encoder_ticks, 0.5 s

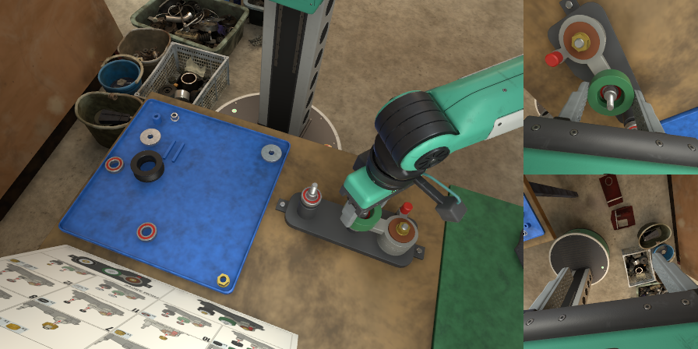R joints 117 76 -84 122 -66 113 -128, 398 -379 1161, 0 0 -100, 0 -100 0, 110. L joints 116 67 -125 117 -86 75 -76, 494 366 926, 0 -1 -100, 84 -54 0, 58. Torso joints 604. Camera 822 317 1472, -48 -20 -85, -44 89 4
3380,2914,1093,3441,1302,3333,589,110,3366,2813,621,3378,1070,2902,1179,58,604

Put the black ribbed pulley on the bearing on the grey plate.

3380,2914,1093,3442,1302,3333,589,110,3373,2814,626,3380,1077,2912,1178,68,604
